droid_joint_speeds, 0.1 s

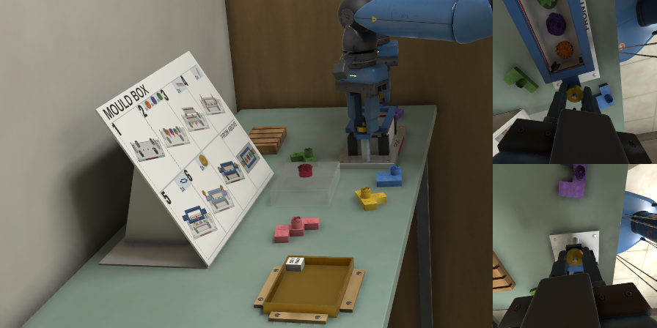R joints 1 -9 103 0 -94 94, 376 -223 87, 0 0 -100, -100 10 0, 27. L joints -34 8 84 0 -92 -94, 415 -11 86, 0 0 -100, -79 61 1, 28. Torso joints 845. Base. Camera 449 1576 565, 13 -94 -32, -99 -10 -10

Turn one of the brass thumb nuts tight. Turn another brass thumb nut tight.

[-0.01, 0.00, 0.00, 0.00, -0.01, 1.59, 1.00, 0.00, 0.00, 0.01, 0.00, 0.00, 0.00, 1.00, 0.000, 0.000, 0.000, 0.00]
